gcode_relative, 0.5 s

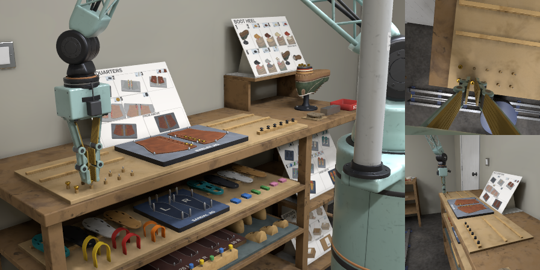R 648 440 54, 0 0 -100, -1 -100 0, 12. Camera -433 1061 477, 69 -67 -26, -70 -71 -2

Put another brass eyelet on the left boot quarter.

G91 G1 X16.0 Y-68.4 Z40.3 A0.0 B0.0 C0.0 S6.7
